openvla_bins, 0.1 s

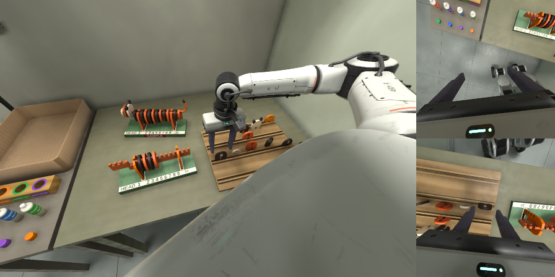R 50 35 604, 0 65 76, -97 19 -16, 61. L -399 175 172, 0 65 76, 79 -47 40, 128. Base. Head -38 49. Camera 588, 0 -65 -76

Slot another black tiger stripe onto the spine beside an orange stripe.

128 128 128 128 128 128 122 128 128 128 128 128 128 255 128 128 128 128 128
